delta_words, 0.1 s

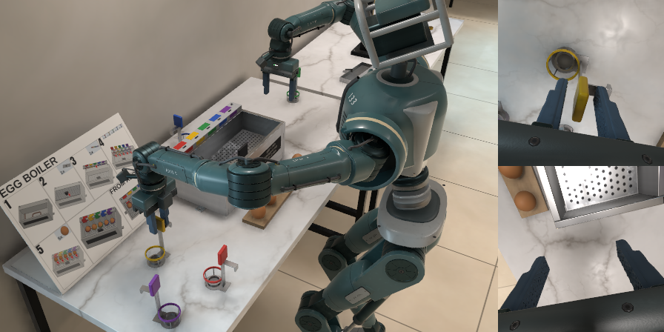R 91 785 1478, 0 100 -1, -86 0 52, 80. L -235 898 984, 0 100 -1, 57 0 82, 32. Base. Camera 1005, 0 59 81, 100 1 0

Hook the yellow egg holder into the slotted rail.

R right 0 L close 32 B500500500
